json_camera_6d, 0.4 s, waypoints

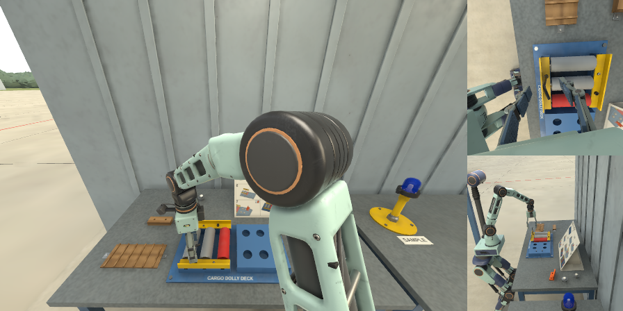R -143 324 555, 1 92 40, -21 -39 90, 70. Base. Camera 664, 0 -91 -41
{"arm": {"position": [-0.143, 0.324, 0.555], "rotation": [-0.978, 0.094, -0.184, -0.207, -0.391, 0.897], "gripper": 0.070}, "base": [0.000, 0.000, 0.000]}

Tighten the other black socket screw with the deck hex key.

{"arm": {"position": [-0.146, 0.323, 0.557], "rotation": [-0.978, 0.092, -0.185, -0.206, -0.396, 0.895], "gripper": 0.070}, "base": [0.000, 0.000, 0.000]}
